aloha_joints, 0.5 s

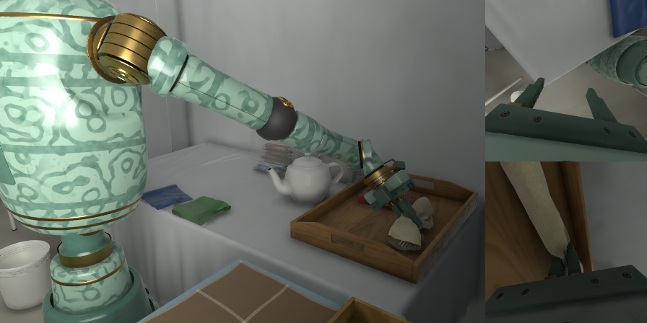R joints 60 27 -54 20 35 -77 32, 550 -587 41, 0 -70 -71, 0 -71 70, 7. L joints 32 97 -49 139 99 -83 26, 278 376 185, 1 0 -100, -71 -71 -1, 81. Torso joints 347. Base. Camera -332 -884 495, 68 66 -31, 69 -72 -5
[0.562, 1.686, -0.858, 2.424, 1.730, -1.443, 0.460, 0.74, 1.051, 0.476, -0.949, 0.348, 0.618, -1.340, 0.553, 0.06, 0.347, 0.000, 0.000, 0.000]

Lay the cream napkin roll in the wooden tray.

[0.562, 1.685, -0.858, 2.424, 1.730, -1.443, 0.460, 0.74, 1.036, 0.448, -0.952, 0.345, 0.605, -1.349, 0.590, 0.04, 0.347, 0.000, 0.000, 0.000]
